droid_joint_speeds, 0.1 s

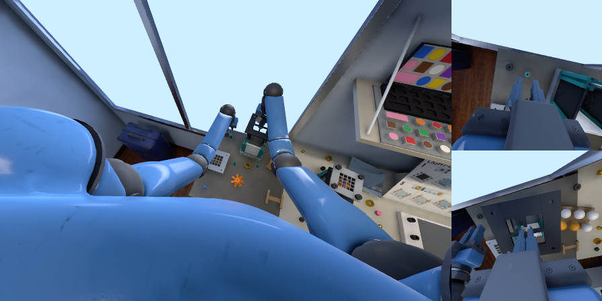R joints -18 40 65 0 -104 26, 629 -35 256, 1 0 -100, -13 -99 0, 5. L joints -8 24 69 -2 -76 7, 642 145 144, 30 -1 -95, -2 -100 0, 21. Torso joints 830. Base. Camera 91 17 935, 43 12 -89, 28 -96 0

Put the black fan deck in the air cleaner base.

[-0.08, -0.30, 0.39, 0.00, -0.09, 0.08, 1.00, 0.00, 0.00, 0.00, 0.00, 0.00, 0.00, 0.78, 0.001, 0.000, 0.000, 0.00]
